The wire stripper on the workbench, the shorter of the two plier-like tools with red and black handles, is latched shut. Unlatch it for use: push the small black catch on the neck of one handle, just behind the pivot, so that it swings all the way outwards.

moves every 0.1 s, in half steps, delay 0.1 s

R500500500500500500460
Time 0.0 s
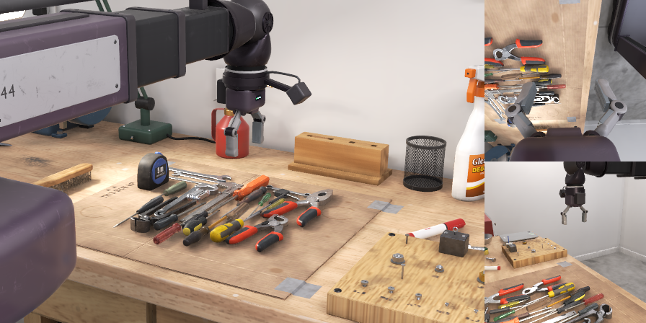C517 R503594545500600500452500412070e490545524

R504500519500500500460
R511500547500500500460
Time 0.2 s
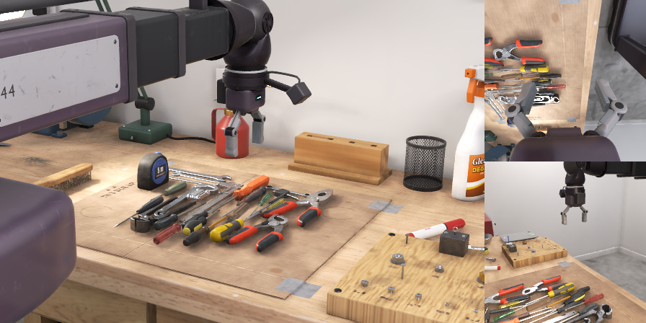C517 R503594546500600500452500412069e490545524

R517500575500500500460
R521500591500498500460
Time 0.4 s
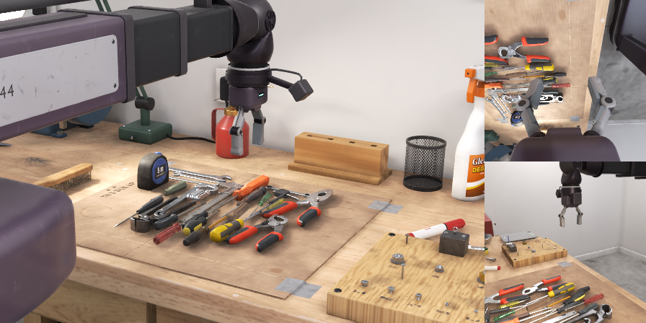C517 R505594554500600500452500412043e492545532

R522500599500498500460
R523500602500500500471
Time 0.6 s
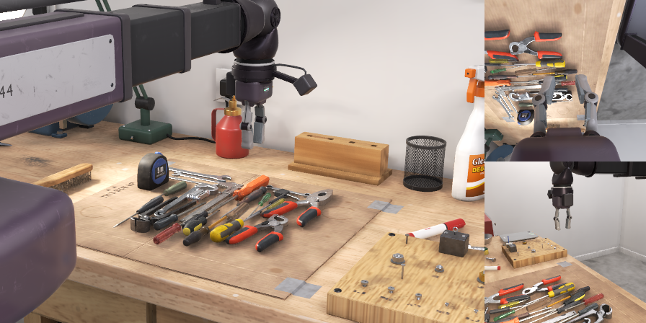C517 R507594562500600500453500412021e494545538

R521500601
R522500599502498501500
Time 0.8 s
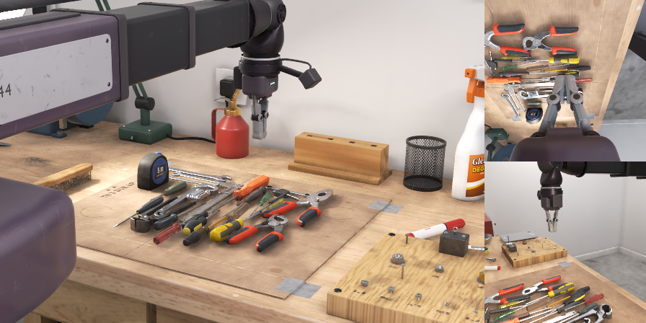C517 R510594573500600500453500412000e497545549

R520500588
R516500569
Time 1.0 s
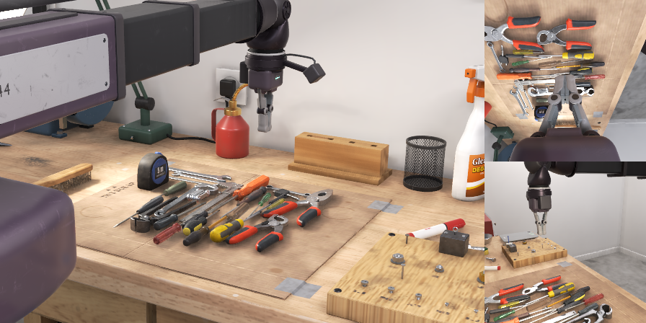C517 R512594584499600500453500411000e499545559

R509500541
R504498517
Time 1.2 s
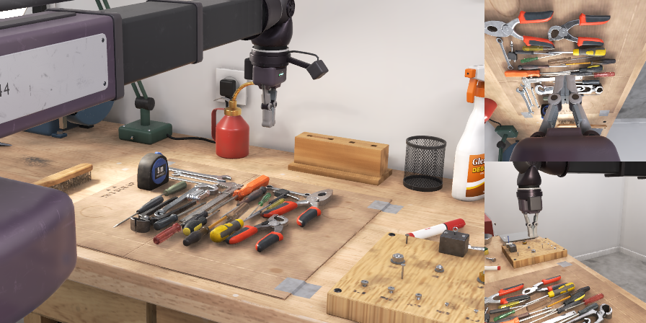C517 R514594591499600500453500411000e501545567

hold
hold
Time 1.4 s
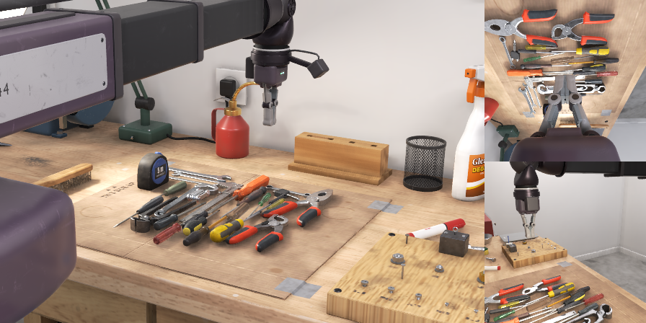C517 R514594592499600500453500411000e502545569

R501500498
R501508498e498508499
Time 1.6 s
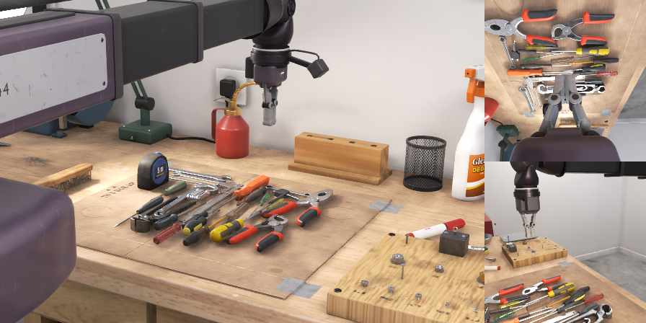C517 R514594592499600500453500411000e502545569

R500520500e497520501
R500534500e499534502
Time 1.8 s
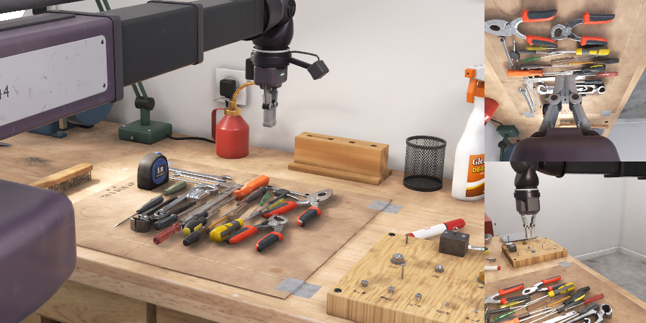C517 R514595591499600500453500411000e502545569

R500546500e499542502
R501556498e500544500
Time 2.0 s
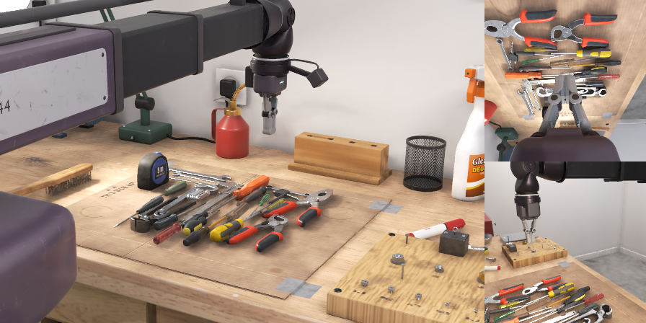C517 R514599592500600500453500411000e502549569

R500558500e499544502
R500558500e499544502
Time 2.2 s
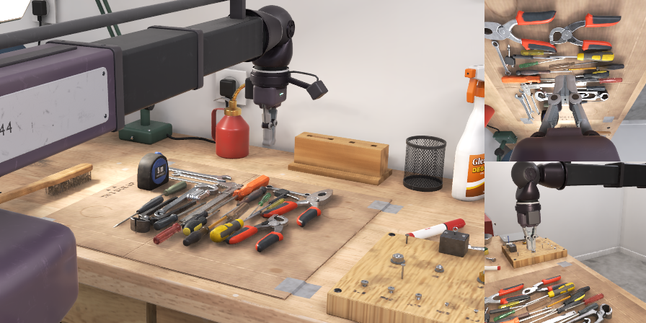C517 R514605592500600500453500411000e502556569

R500556500e499544502
R501556498e500544500
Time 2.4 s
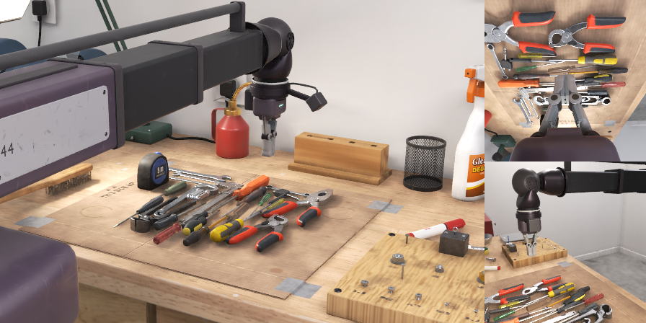C517 R514609592500600500453500411000e502559569

R501558498e500544500
R500558500e499544502
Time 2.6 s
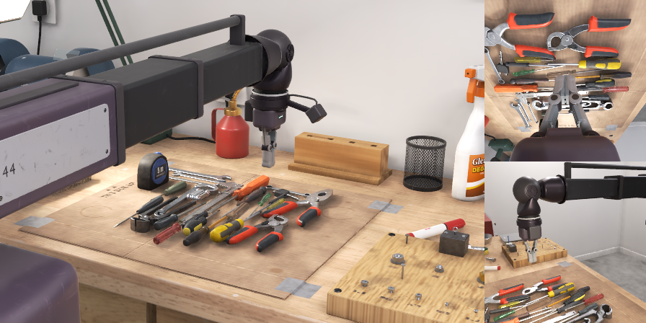C517 R514614591500600500453500411000e502564569

R500558500e499544502
R500556500e499544502
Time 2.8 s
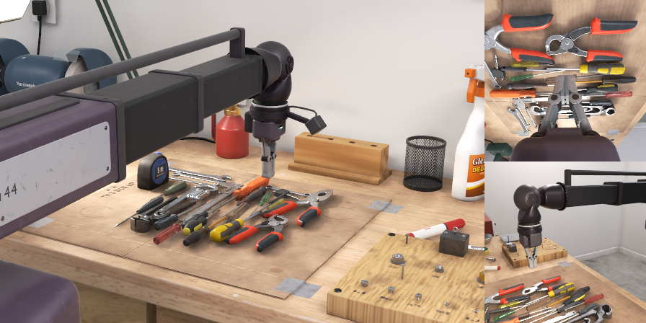C517 R514619592499600500453500411000e502569569

R500556500e499544502
R502550501e499544502
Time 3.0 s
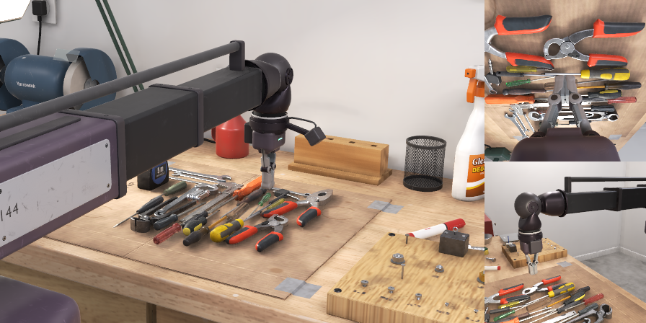C517 R514624592500600500453500411000e502574569

R502538501e500540500
R501522498e500522500
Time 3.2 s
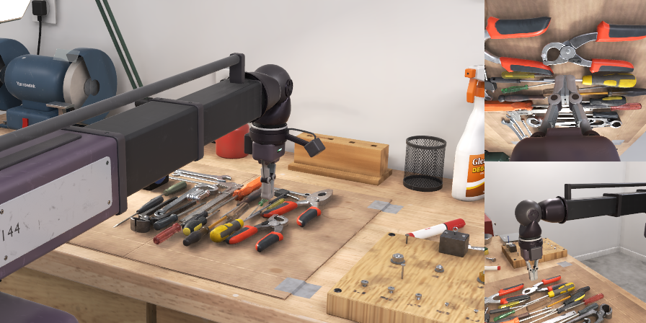C517 R514629592500600500453500411000e502579569

hold
hold
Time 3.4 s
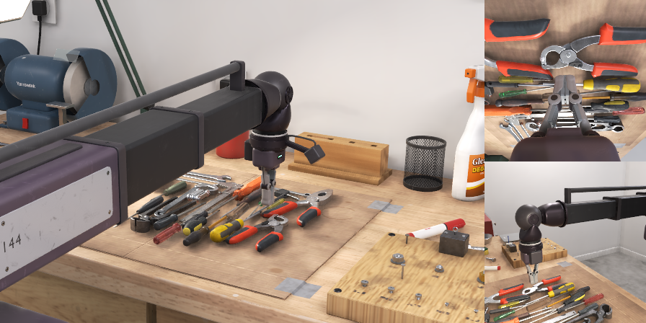C517 R514631592499600500453500411000e502582569

hold
hold
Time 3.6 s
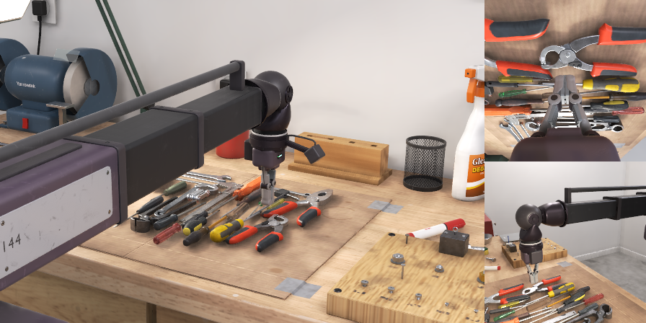C517 R514630592499600500453500411000e502582569

R504500498
R507500493
hold
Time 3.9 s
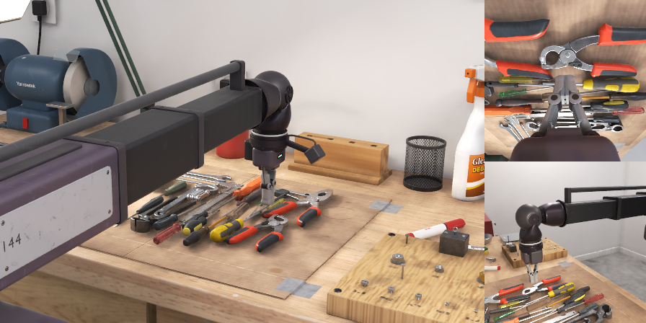C517 R514630591499600500453500411000e502582569

hold
hold
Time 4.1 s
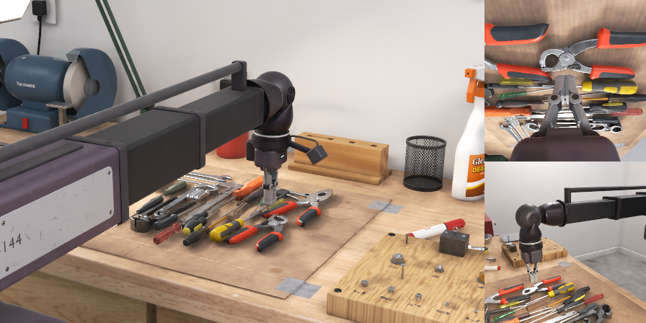C517 R515630591499600500454500411000e503582568

hold
R500510500e499510502
R500524500e499526502
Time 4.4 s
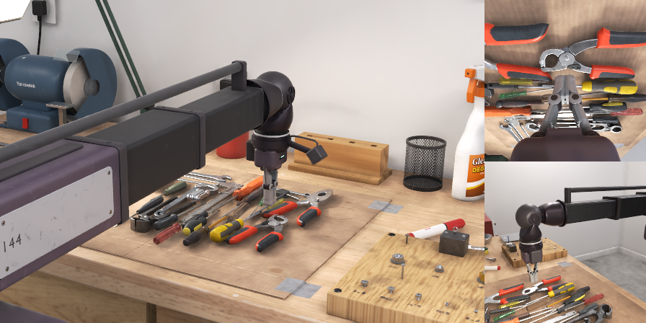C517 R515630591499600500454500411000e503582568

R502538501e500538500
R503538499e500538500
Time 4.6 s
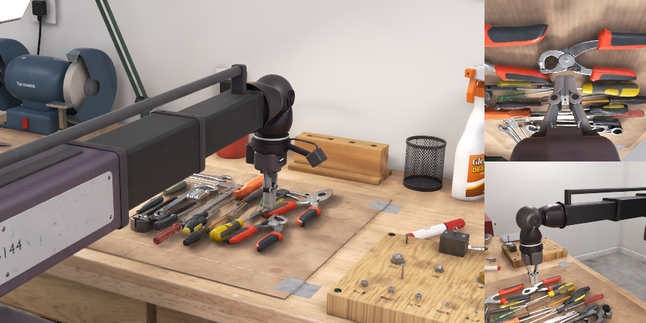C517 R515633591499600500453500411000e503584568

R501526498e500526500
hold
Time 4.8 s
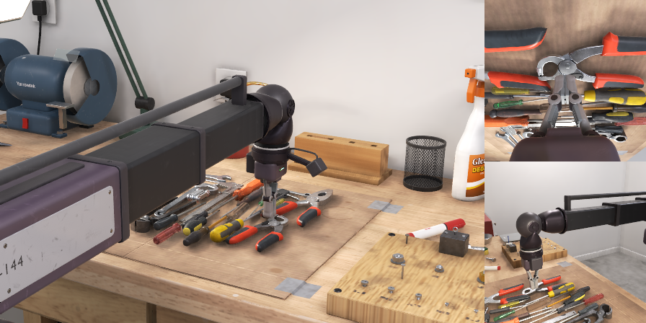C517 R515637591499600500453500411000e503588568

hold
hold
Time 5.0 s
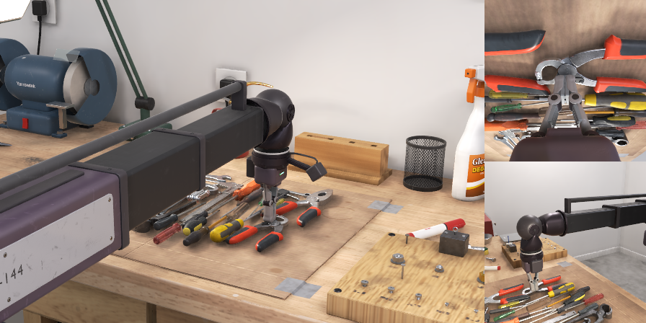C517 R515638591500600501453500411000e503590568

hold
R497502501500484500500
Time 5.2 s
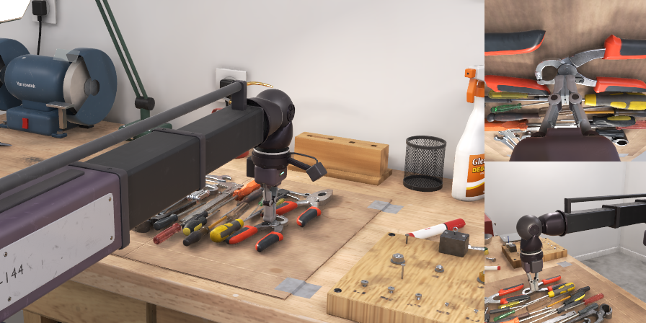C517 R515638591500600500453500411000e503589568

R493502503500466500500
R493500503500460500500
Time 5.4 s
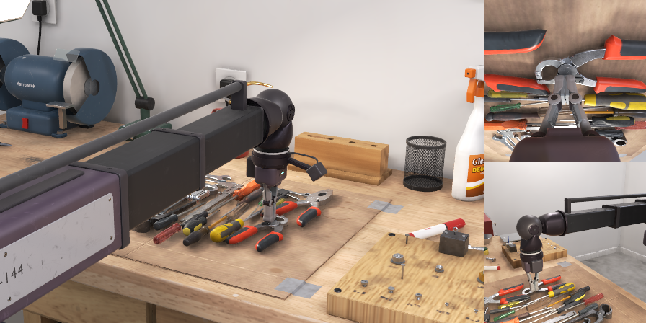C517 R515638591500600500457500410000e503590568

R491500504500458500500
R492502502500458500500
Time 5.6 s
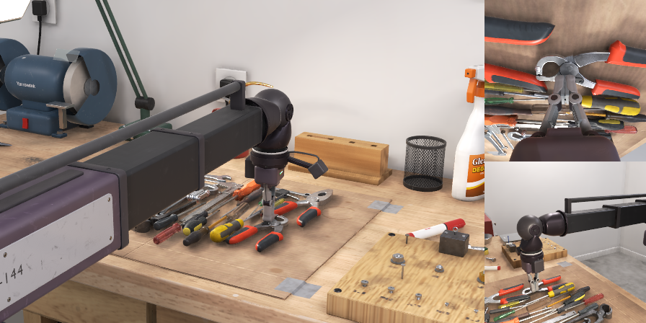C517 R514638591500600500471500404000e502590569

R492502502500460500500
R493502500500460500500
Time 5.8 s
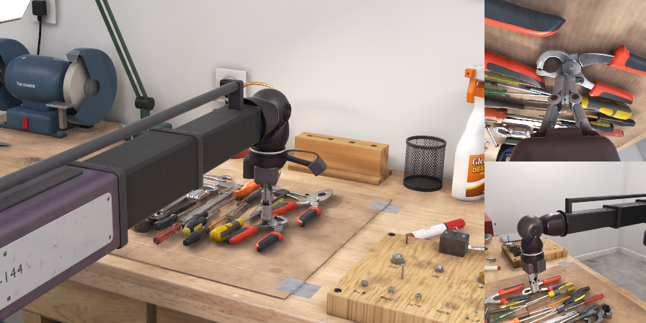C517 R513638591500600501486500401000e501590569

R492500502499458502500
R490500501499458502500
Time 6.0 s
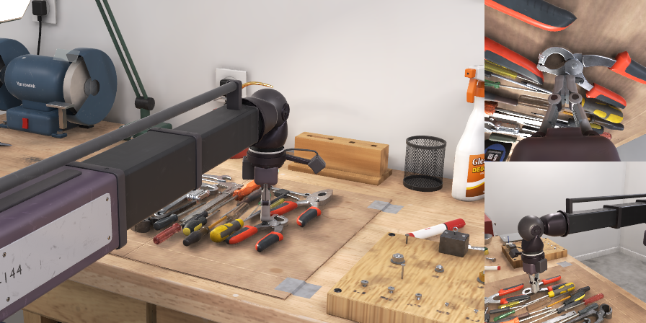C517 R513638592500600501500501400000e501590569

R491502499500458500500
R491502499500460500500
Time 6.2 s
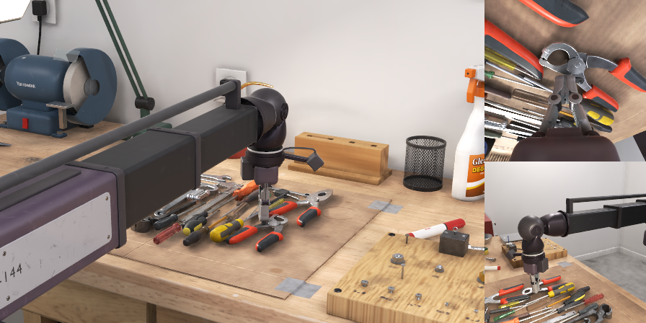C517 R512638592500600500516500401000e500589569

R494502498500462500500
R496500500500476500500
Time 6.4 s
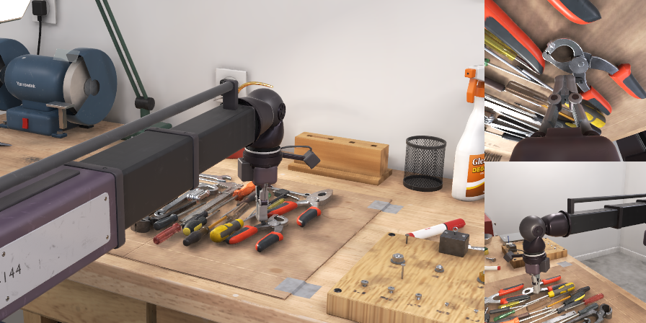C517 R511638592500600500533500406000e499590569

R498500499
R498500499499498502500
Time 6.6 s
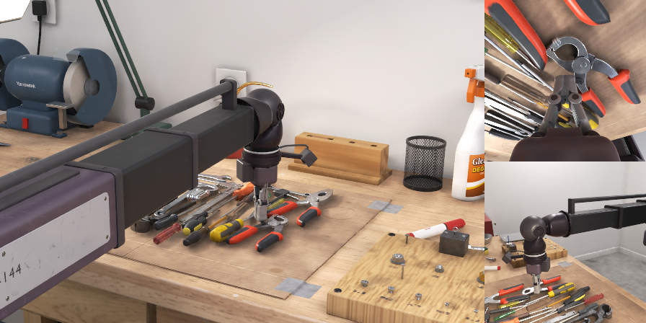C517 R511638592500600500540500408000e499589569

hold
hold
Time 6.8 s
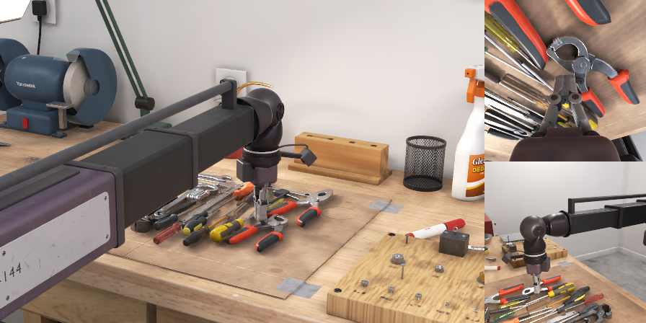C517 R511638592500600500540500408000e499589569

R498492499e499492497
R498478499e499478497
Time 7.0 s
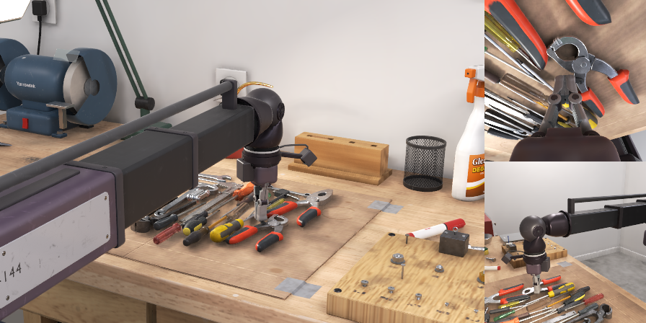C517 R511638592500600500540500408000e499589569

R498460499e498464499
R500448500e500456500
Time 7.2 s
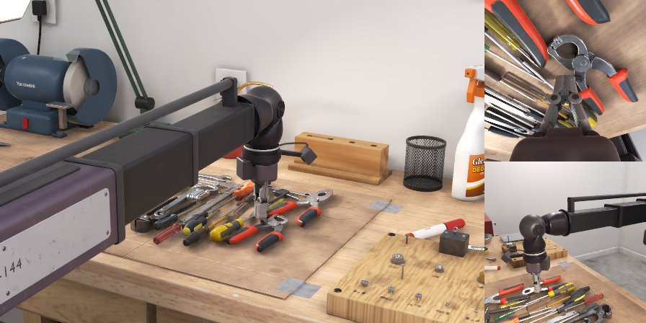C517 R511636592500600500540500408000e499587569

R500440500e500454500
R500442500e500456500
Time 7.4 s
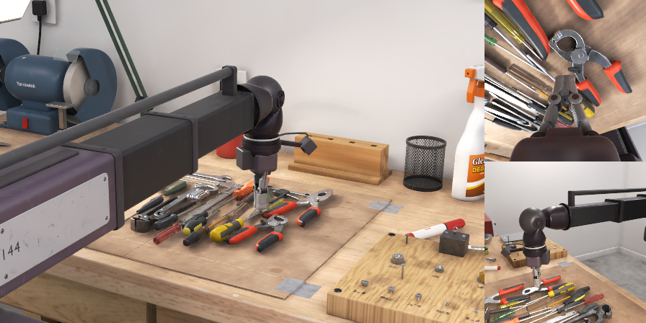C517 R511631591500600500540500408000e499582569

R500442500e500456500
R500442500e500456500
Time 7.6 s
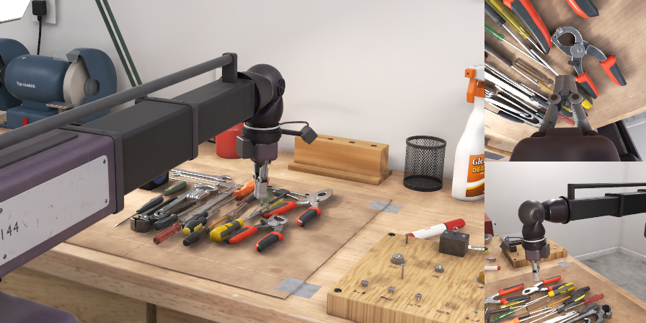C517 R511626592500600500540500408000e499577569

R500442500e500456500
R500446500e501456498
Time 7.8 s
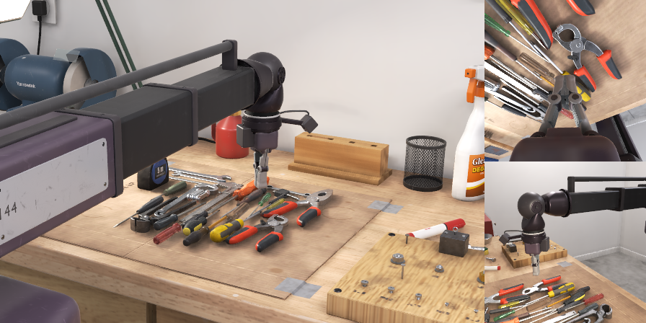C517 R511621592500600500540500408000e499572569

R500456500e500458500
Re501476498
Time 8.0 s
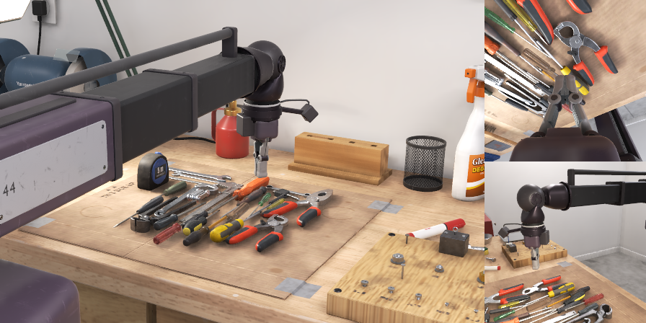C517 R510616592500600500540500408000e499567569

hold
R500502500
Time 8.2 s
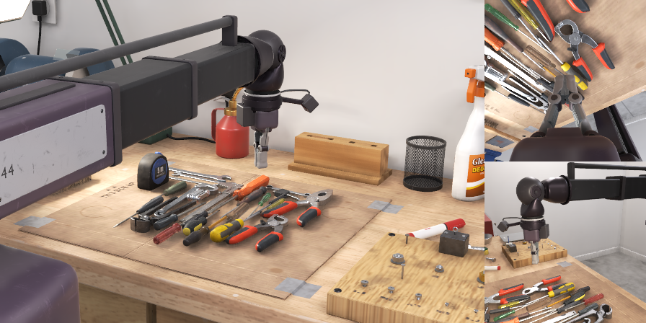C517 R510613592500600500540500408000e499564569

hold
R501498498
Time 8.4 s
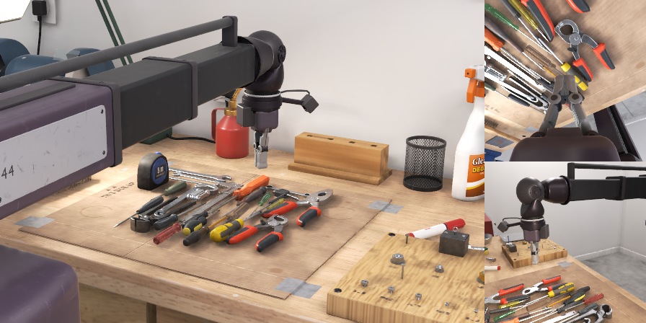C517 R510613592500600500540500408000e499564569

R501500498500500500540
R502500501500500500540
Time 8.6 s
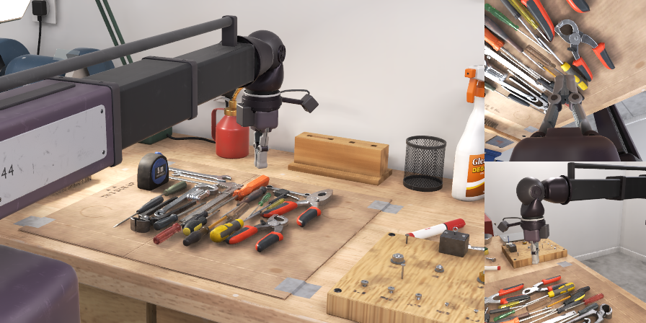C517 R510613592500600500540500408000e499564569

R500500500500500500540
R500500500500500500540
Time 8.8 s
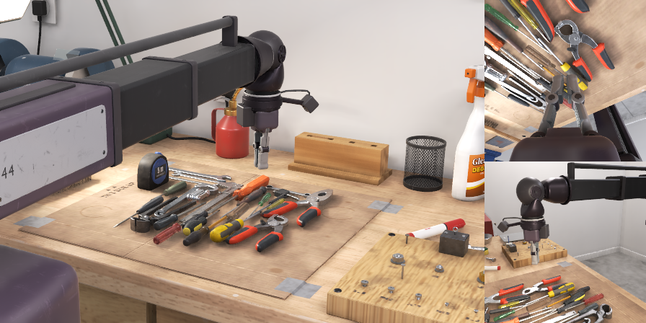C517 R511613592500600500540500408014e499564569

R500500500500500500540
R500500500500500500536
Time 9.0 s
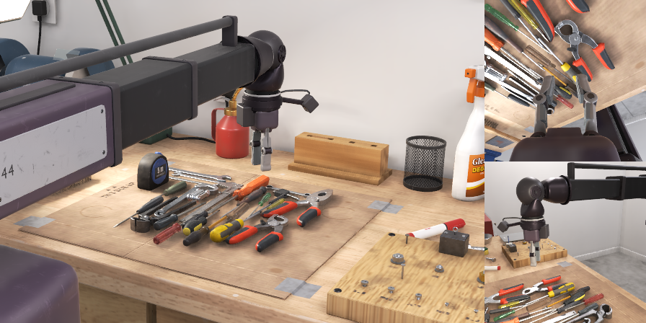C517 R511613592500600500540500408034e499564569

hold
hold
